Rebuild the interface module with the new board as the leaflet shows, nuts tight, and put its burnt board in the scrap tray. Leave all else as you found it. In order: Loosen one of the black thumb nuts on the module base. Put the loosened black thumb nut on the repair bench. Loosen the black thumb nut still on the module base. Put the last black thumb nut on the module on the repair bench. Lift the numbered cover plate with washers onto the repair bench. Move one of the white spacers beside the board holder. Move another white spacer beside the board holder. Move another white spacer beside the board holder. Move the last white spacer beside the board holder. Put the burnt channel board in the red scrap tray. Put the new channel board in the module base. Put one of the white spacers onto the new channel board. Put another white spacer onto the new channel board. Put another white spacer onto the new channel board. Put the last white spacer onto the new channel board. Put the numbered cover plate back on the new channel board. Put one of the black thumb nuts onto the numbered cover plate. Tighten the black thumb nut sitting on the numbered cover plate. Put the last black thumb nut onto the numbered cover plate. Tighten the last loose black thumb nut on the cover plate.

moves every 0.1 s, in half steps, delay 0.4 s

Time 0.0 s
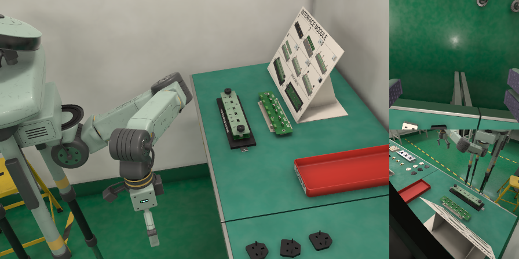C536 R451696422500600500475500597120e465658508

hold
B504499500
B515497500
B530495500
B544493500
B553491500
B559490500
B558491500
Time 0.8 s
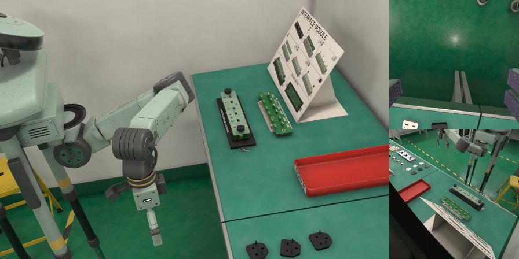C536 R454696422500600500475500597120e467658508

B553492500
B545492500
B534494500
B518497500
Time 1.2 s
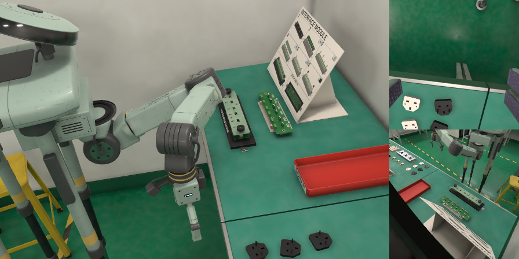C536 R479697424500600500475500597120e489658510

hold
hold
hold
hold
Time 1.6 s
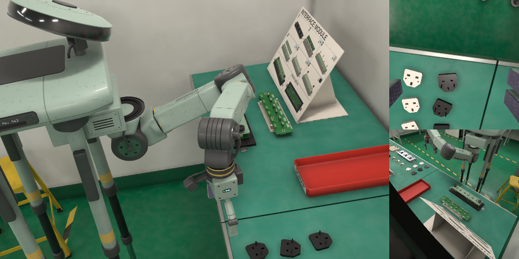C536 R497697426499600500475500597120e509658512

hold
hold
R504500527500504500460
R508502559500506500460
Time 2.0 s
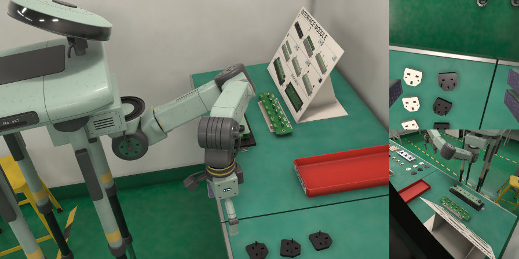C536 R496696426500600500475500597120e510658512

R515502594500510500460
R519502618500514500460
R519502633502516501460e465508635
R519502639502518501460e448504639
R521500640502518501460e433502639
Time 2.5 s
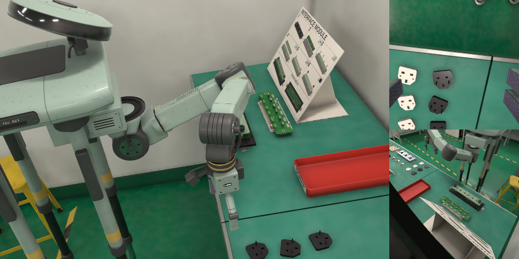C536 R497697432500600500477500597117e510660518

R522502639502516501460e415496632
R521502640502516501464e403498625
R519502639503518500500e395502613
R521502640503518500500e386500598
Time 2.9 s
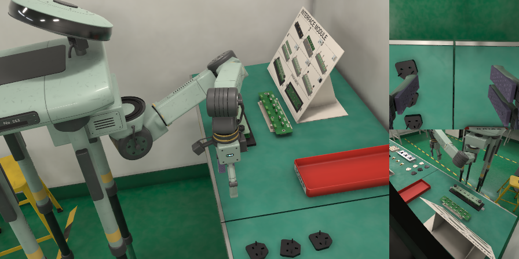C536 R501697459500600499489501599084e504663546

R519502639502518501500e380494584
R519500639502516501500e377490569
R522502639503516500500e381488551
R522502639503516500500e397500539
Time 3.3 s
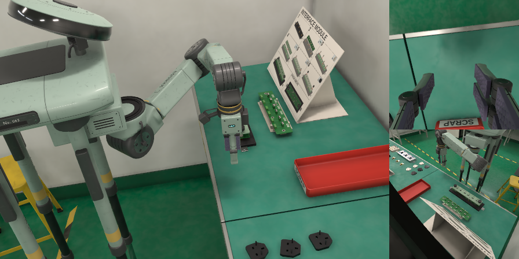C536 R505698488500600499501501600047e484664572

R521502630503516500500e423518532
R515510604503514500500e439508519
R510520571503510500500e454500511
R506532539503506500500e475508508
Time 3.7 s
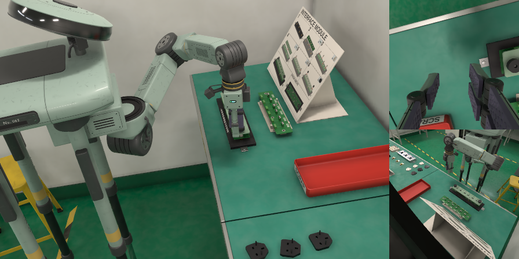C536 R509698518500600499514501599038e458663588

R506542521500506500500e489522509
R502540510
R500526503
R500514500
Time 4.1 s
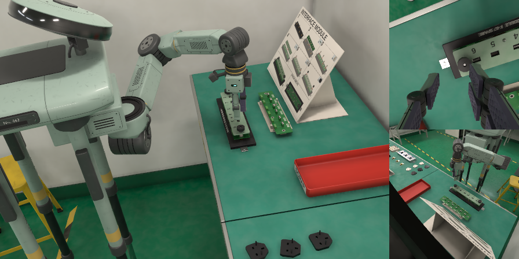C536 R512700540500600500523500597038e444666593

hold
hold
hold
hold
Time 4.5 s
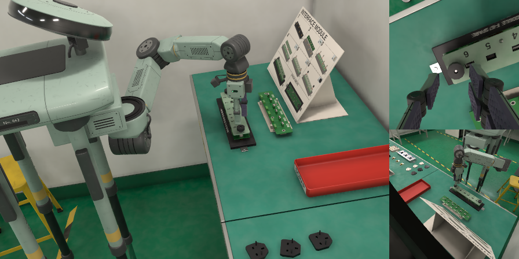C536 R513708543500600499526501597038e442670594

R502524501
R505546504
R505548504
R502536501
R497520500
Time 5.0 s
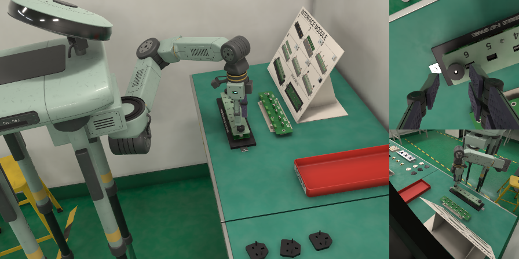C536 R513709543500600500526500597038e442670594

hold
R500500500
hold
R500500500500500500481
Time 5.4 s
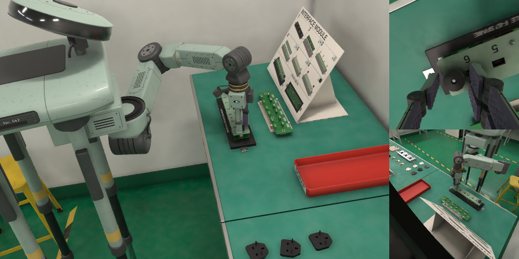C536 R514718544500600500526500597038e442675596

R500500500
hold
hold
hold
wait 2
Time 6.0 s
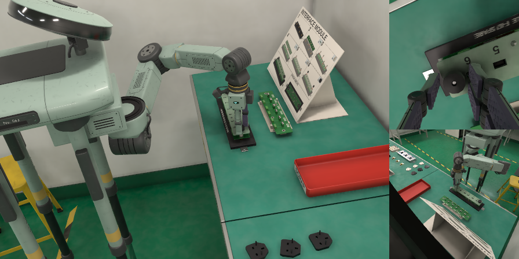C536 R513718544500600500526500597035e442675596

hold
R500500500500492500490
R500500500500452500500
R501500498500406500500
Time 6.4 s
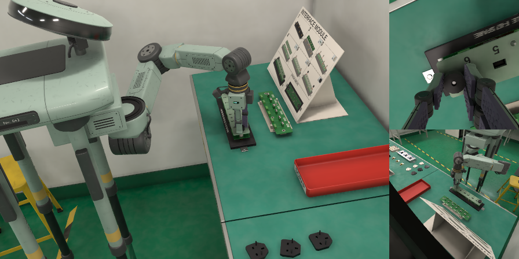C536 R513718544500600500526500597025e442675596

R503500500500384500500e482444487
R502500501500380500500
R502500501500382500500
R502500501500378500500e495480493
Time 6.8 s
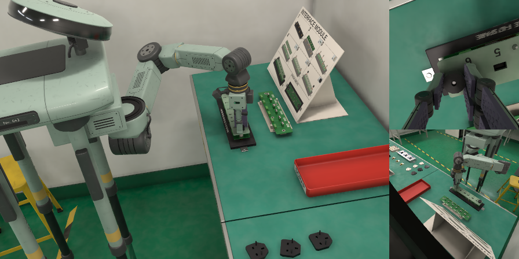C536 R513718544500600500512500599025e441674596

R502500501500380500500e503502500
R502500501502380501500e503500500
R502500501502380501500e504504501
R500500503500380500500e498498499
